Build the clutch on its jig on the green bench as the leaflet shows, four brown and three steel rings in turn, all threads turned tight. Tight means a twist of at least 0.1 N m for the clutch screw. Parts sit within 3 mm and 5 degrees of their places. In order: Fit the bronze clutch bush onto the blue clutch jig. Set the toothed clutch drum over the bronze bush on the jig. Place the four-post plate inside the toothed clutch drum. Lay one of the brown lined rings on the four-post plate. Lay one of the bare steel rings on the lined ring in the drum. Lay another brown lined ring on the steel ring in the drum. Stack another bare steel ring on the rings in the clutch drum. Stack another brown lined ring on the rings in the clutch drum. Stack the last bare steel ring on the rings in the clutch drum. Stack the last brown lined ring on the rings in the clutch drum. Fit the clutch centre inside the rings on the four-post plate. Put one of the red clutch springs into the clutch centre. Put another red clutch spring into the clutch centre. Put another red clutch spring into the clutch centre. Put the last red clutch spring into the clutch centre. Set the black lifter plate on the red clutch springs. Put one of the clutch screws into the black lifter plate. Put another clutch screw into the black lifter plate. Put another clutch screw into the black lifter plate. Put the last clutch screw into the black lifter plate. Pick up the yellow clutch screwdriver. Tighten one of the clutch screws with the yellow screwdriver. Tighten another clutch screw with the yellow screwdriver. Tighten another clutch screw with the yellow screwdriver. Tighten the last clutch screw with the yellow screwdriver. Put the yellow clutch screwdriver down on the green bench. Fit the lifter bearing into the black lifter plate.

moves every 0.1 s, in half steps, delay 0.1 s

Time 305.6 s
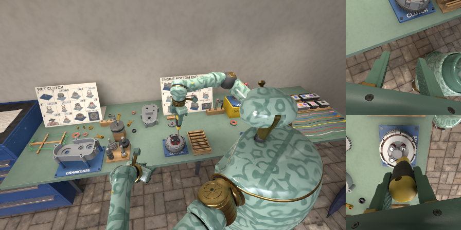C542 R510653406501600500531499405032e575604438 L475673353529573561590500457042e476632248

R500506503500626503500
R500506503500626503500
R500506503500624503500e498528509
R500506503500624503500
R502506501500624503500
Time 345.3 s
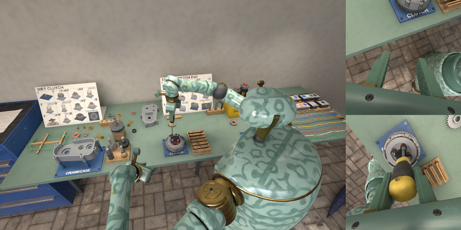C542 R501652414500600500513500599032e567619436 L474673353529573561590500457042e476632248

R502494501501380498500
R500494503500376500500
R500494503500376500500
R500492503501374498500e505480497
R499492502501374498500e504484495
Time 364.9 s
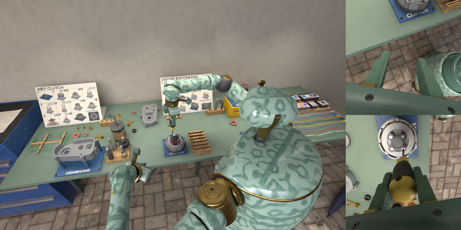C542 R501653405500600500521500402032e569605433 L475673353529573561590500457042e476632248

R502504504500624503500
R500504503500624500500e495522503
R502504501500624500500
R502504501502622501500
R504504501502622501500
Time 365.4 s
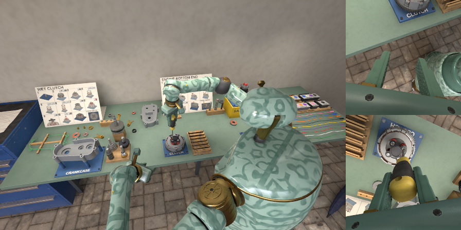C542 R502653406500600499422500438032e568609434 L475673353529573561590500457042e476632248

R504504501502624501500
R504506501500624500500
R503506500500624500500e490528499
R503506500500622500500
R501506498500622500500
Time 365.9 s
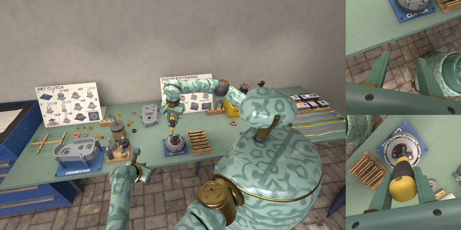C542 R502653406499600500409499542032e568614435 L475673353529573561590500457042e476632248

R501506498500624500500
R501506498500624500500
R501504498500614500500
R503496500500574500500
R503488500500522497500
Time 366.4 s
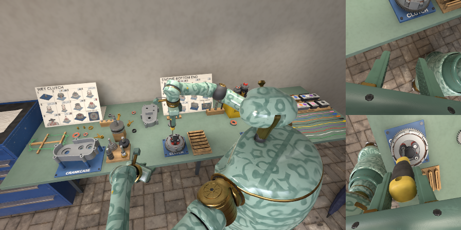C542 R502653405499600500493500600032e566620434 L474673353529573561590500457042e476632248

R502484501500456497500
R502488501501404498500
R502492501500380500500
R500494503500376500500e509478502
R499494502501376498500
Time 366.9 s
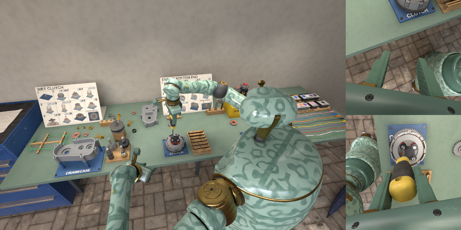C542 R502651405500600500453500588032e567615434 L474673353529573561590500457042e476632248

R499494502501376498500
R500494500501374498500
R499494502500376500500e507486501
R499494502500374500500
R498494499501374498500
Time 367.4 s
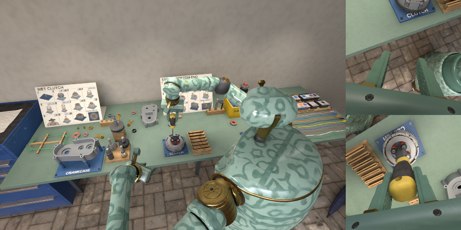C542 R502650406500600500400500496032e568609433 L474673353529573561590500457042e476632248

R498492499501374498500
R500494497501376498500
R498494499500376500500
R500494497500376500500
R501494498501376498500e503490497
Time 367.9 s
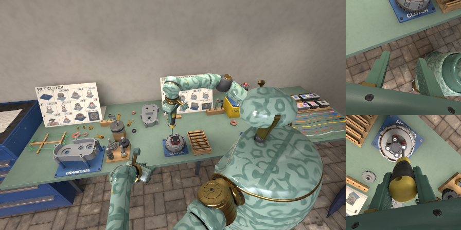C542 R501649406500600500460500408032e569604432 L474673353529573561590500457042e476632248

R501494498501374498500
R500494497501374498500
R501494496501374498500
R503496497501374498500
R504494498501374498500
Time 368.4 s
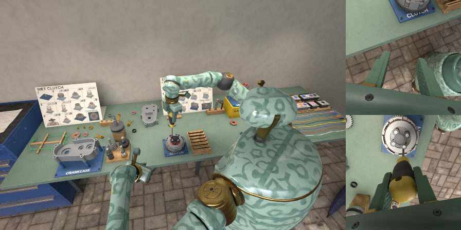C542 R501648405500600500565500424032e570600431 L474673353529573561590500457042e476632248

R503494500500374497500
R504494498500382497500
R501496498500424500500
hold
R501498498500496500500
